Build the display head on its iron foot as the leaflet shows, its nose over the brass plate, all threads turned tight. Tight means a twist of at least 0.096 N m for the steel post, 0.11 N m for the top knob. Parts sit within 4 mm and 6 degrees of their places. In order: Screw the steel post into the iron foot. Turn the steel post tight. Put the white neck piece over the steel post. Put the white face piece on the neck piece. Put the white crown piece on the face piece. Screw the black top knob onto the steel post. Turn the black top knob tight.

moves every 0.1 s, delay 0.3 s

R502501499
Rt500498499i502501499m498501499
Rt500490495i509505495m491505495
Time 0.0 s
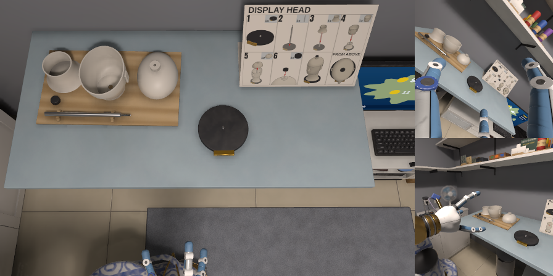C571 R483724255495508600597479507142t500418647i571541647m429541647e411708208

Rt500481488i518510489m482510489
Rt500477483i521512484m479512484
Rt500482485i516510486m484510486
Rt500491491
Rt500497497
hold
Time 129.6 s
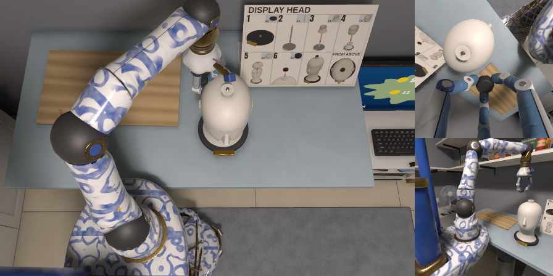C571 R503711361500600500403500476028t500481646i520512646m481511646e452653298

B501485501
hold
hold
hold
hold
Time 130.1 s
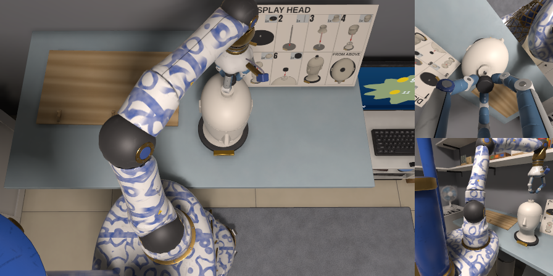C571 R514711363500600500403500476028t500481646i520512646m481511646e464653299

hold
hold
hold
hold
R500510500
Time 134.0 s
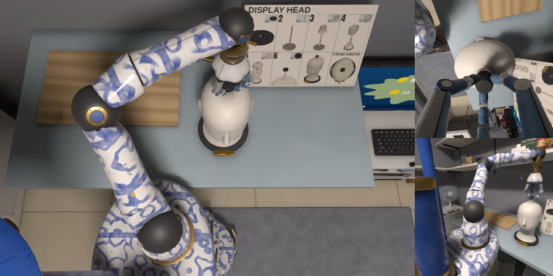C571 R514721362500600499580501560027t500480646i520511646m481510646e443674325

R501502500500555500500e500501500
R500502500500555499500e500499499
R500502500500554499500e500498498
R500502500500554500500e500500499
R500502500500555500500e500500500
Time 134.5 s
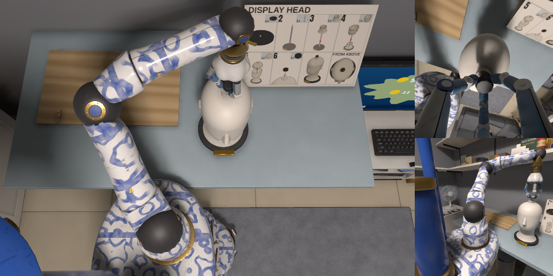C571 R514721363500600499593500464027t500480646i520511646m481511646e443676326

R500502500500555499500e500499499
R500502500500555499500e500498498
R500502500500554500500e500500500
R500503500500548500500e500499499
R500502500500539500500
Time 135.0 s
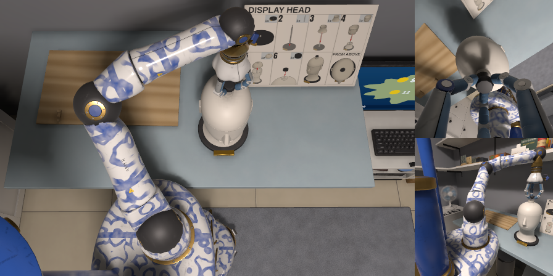C571 R514721362500600500519500402027t500480646i520511646m481511646e443676326

R500499500500523500500
R500497501
hold
hold
Ri485490492
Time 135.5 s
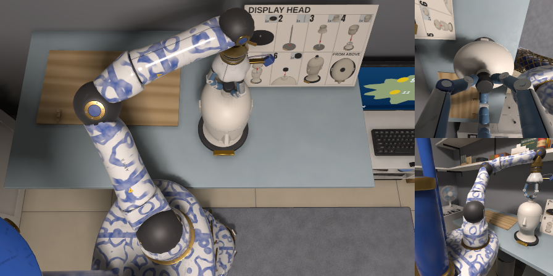C571 R514721363500600500454500411027t500480646i520511646m481511646e443677327

hold
hold
R500499500
R500498500
hold
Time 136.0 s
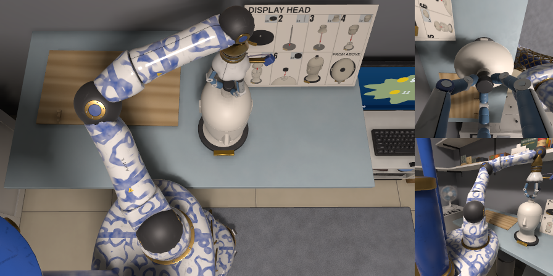C571 R514720363500600500454500411027t500480646i520511646m481511646e443677327

hold
hold
R500494500500498500500
R500488500500495500500e506486489
R500490499500488500500e508480483
R500496499500479500500e507482484
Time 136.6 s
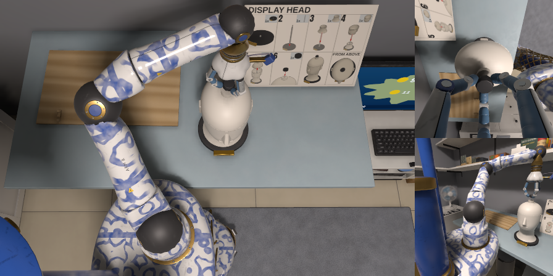C571 R514719363500600500454500411027t500480646i520511646m481511646e444676327

R500500500500470500500
R500501500500464500500
R500500499500459500500
R500500500500456500500
R500500500500455501500
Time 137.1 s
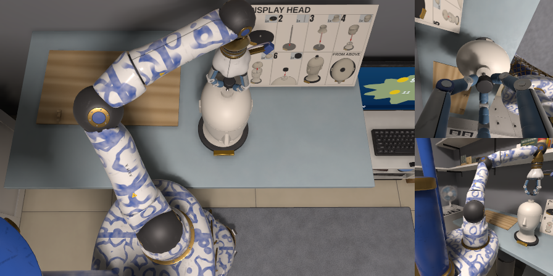C571 R514715363500600500489500401027t500480646i520511646m481511646e447668319

R500500500500454501500
R500499500501454500500e509489486
R499499500501454500500
R499500500500454500500
R500500500500455501500
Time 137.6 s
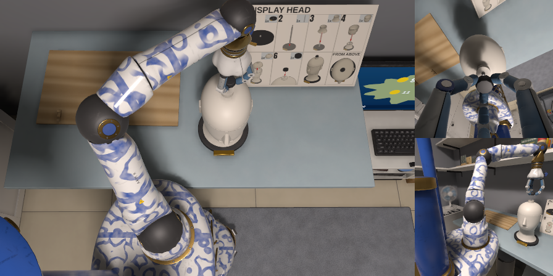C571 R514715363500600500566500425027t500480646i520511646m481511646e452660310

R500500500500455501500
R500500500500454501500
R500499500500454500500
R500499500500454500500
R500500500500454501500e513494489
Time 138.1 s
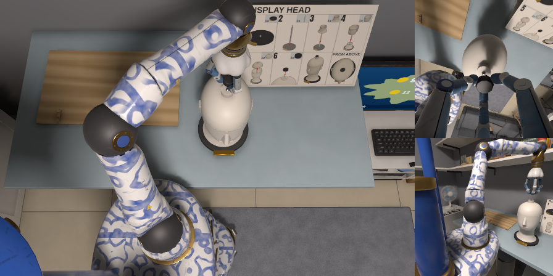C571 R513714363500600500600500500027t500480646i520511646m481511646e458656303

R500500500500455501500
R500499500500455501500e505498495
R499499500500454501500e500499499
R499500500500454501500m514490493
R500500500500454501500e500500499
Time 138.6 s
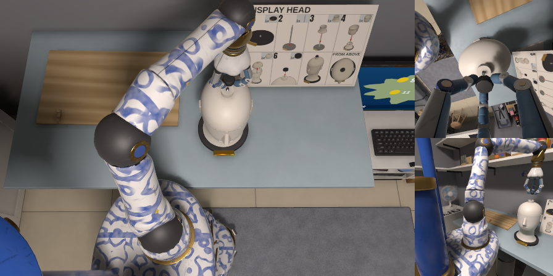C571 R513713363500600500566500575027t500480646i520511646m481511646e463653299

R500500500500454501500e498502502
R499500500500454501500
R500500500500455501500e500500499
R501499500501455501500e499500500
R499499501500454500500e498500500
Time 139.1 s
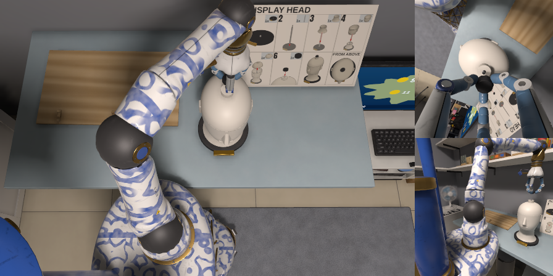C571 R513712363500600500486500599027t500480646i520511646m481510646e464653298

R499499500500454500500
R500500499500456501500e500500499
R501500499500458501500
R499500501500464500500e498500501
R500500500501471500500
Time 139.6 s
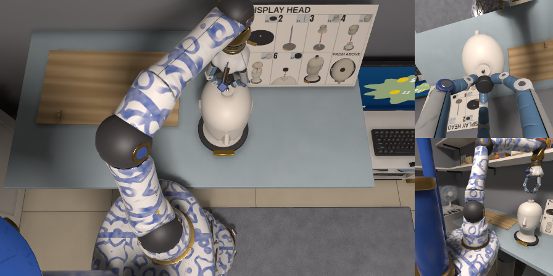C571 R513711363500600500417500556027t500480646i520511646m481510646e464653298

R500500500501479500500
R500501499500486500500
R500501500500493500500
hold
hold
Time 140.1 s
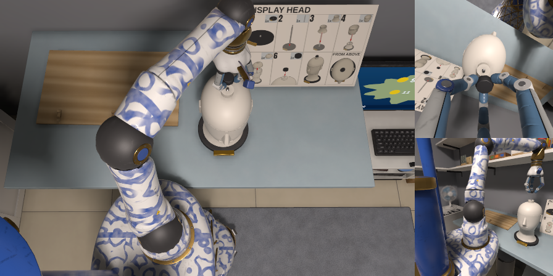C571 R513711363500600500400500506027t500480646i520511646m481510646e464652298

hold
R501511499
R502520499
R502520499
R502516499
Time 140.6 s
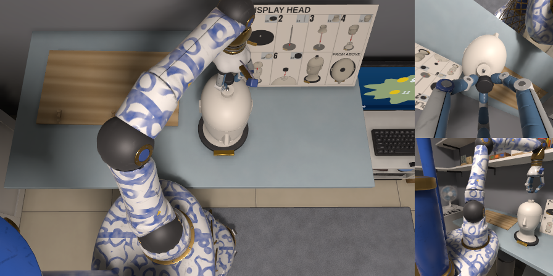C571 R513711363500600500400500500027t500480646i520511646m481510646e464652297

R501513499
R501510500
R500506500
hold
hold
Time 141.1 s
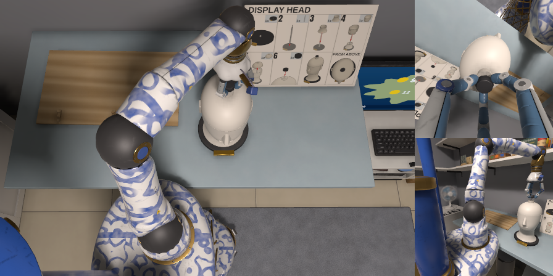C571 R514720362500600500400500500027t500480646i520511646m481510646e464653298

R500503500i486489492m515491492
R500504500500502500500
R500504500500515500500
R500504500499530500500
R500504500499542500500i484491492m513491494
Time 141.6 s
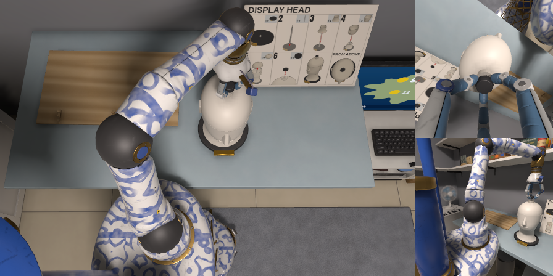C571 R514721362500600501400500501027t500480646i520510645m481510645e464653299

R500503500500549499500
R499503500500552499500
R499503501500553500500
R500503501500553500500
R500503501499552500500
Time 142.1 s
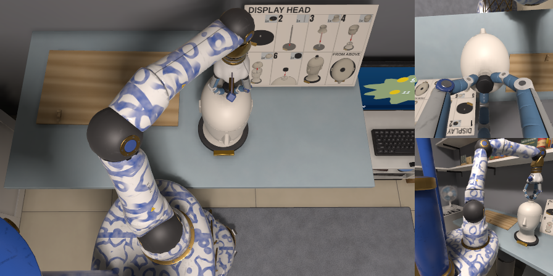C571 R514721362500600500428500569027t500480646i521510645m482511645e457656304

R500501500500552499500
R500501500500552499500
R500501500500552500500
R501501500500552500500
R501500500500552500500
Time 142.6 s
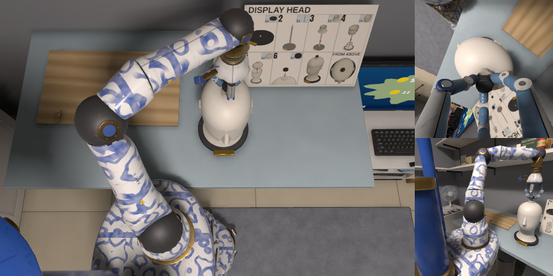C571 R514722362501600500517500599027t500480646i521510645m482511646e449663313

R500500501500552500500
R500501501500552500500e493520519
R501501501500552500500t501514493i484492492m513490493
R501502501500552500500e498511511
R501502501500552499500e500502502
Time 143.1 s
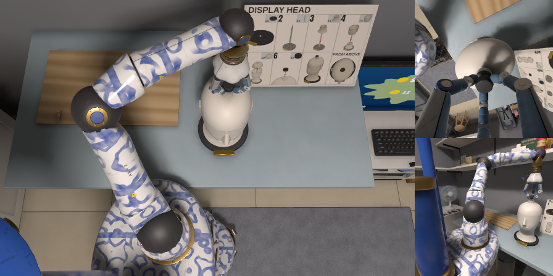C571 R514722362500600500591500542027t500480646i521510645m481510646e444673323

R501501501500552499500m515492493e500502502
R501501501500552500500e500501501
R501501501500552500500e501499499
R501501500500552499500t500515493i487490493m516492492e500499499
R501501500500552499500e500499499
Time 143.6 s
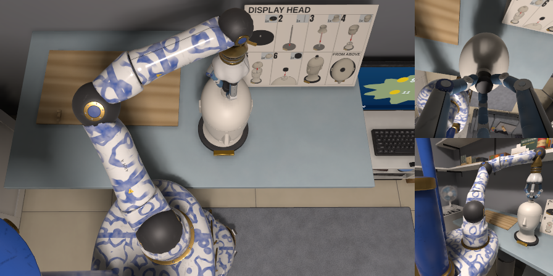C571 R514722362500600500591500458027t500480646i519511645m480510646e443676326

R501502500500552500500e501497498
R502502500500552500500e501497497
R502501500500551499500e500501501
R501501500500545499500e500502501
R501501500500537500500e500500500
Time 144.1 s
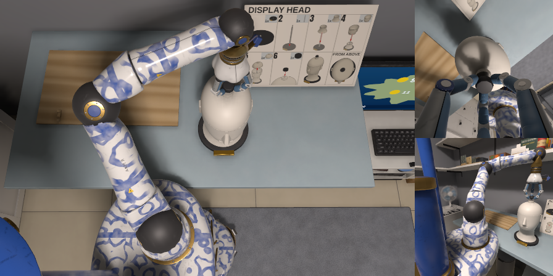C571 R514722362499600500507500400027t500480646i519511645m480510646e443676326

R501498500500522500500
R501496500
R501497500
hold
hold
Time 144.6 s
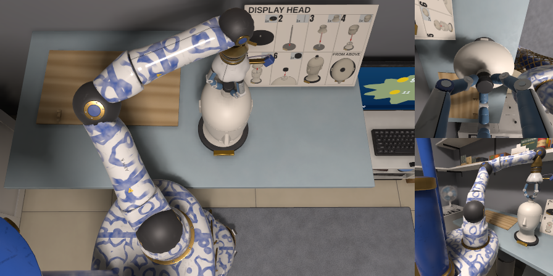C571 R514721363500600500454500411027t500480646i520511645m481511646e443677327

hold
R500500500
R500499500
R500499500
hold
hold
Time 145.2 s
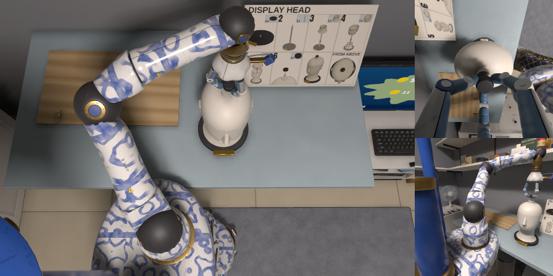C571 R514720363500600500455500411027t500480646i520511645m481511646e443677327

hold
R500494500500498500500
R500488499500495500500e506486489
R500490499500488500500e508480483
R500497499500479500500e507483484
R500500501500470500500
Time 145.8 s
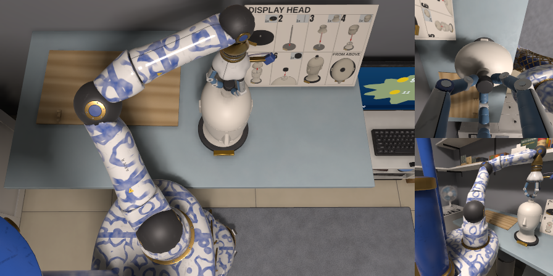C571 R514718363500600500457500410027t500480646i520511645m481511646e444674325

R500500500500464500500
R501500499500459500500
R500500499500456500500
R500500500500455500500
R500500500500455501500
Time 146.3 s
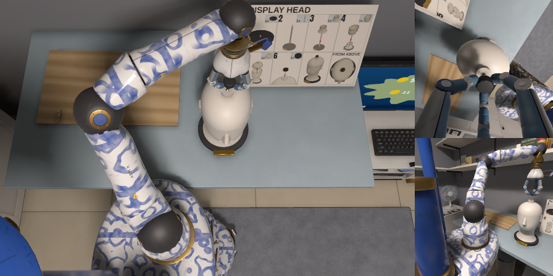C571 R514715362500600500505500400027t500480646i520511645m481511646e448666317

R500499500500454501500e510489487
R500499500501454500500
R499500500501454500500
R500500500500455501500
R501500500500455501500
